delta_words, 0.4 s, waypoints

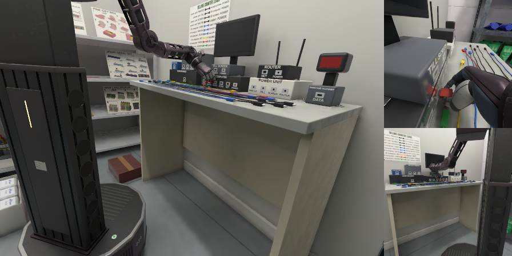R 117 47 1007, 52 81 28, 46 1 -89, 5, tips 6 28 102, 14 55 106, 5 38 53, -9 36 47, -18 35 42. Base. Camera 939, 2 31 95, 100 -6 0

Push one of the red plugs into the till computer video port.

R right 5 away 7 tipaway 0 close 5t510521492i504472487m500500500r500500500l500500500 B500500500
